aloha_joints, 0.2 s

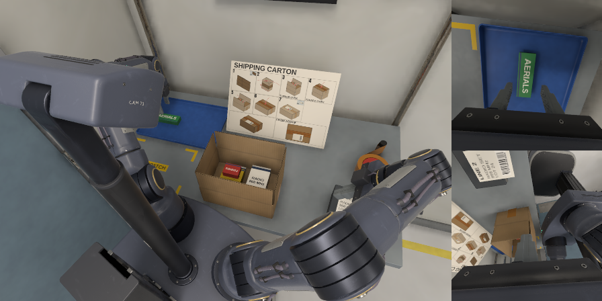R joints 39 2 18 101 11 88 58, 332 -278 1151, -10 57 -82, -98 -17 0, 0. L joints 49 36 18 76 -31 61 86, 441 543 952, 0 0 -100, 95 33 0, 54. Torso joints 570. Base. Camera -87 -313 1832, 43 43 -79, 60 -80 -10
[0.862, 0.622, 0.312, 1.325, -0.538, 1.063, 1.508, 0.49, 0.684, 0.035, 0.310, 1.757, 0.187, 1.543, 1.019, 0.00, 0.570, 0.000, 0.000, 0.000]

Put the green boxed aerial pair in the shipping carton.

[0.866, 0.685, 0.283, 1.340, -0.555, 0.983, 1.517, 0.49, 0.684, 0.035, 0.310, 1.757, 0.187, 1.543, 1.019, 0.00, 0.570, 0.000, 0.000, 0.000]
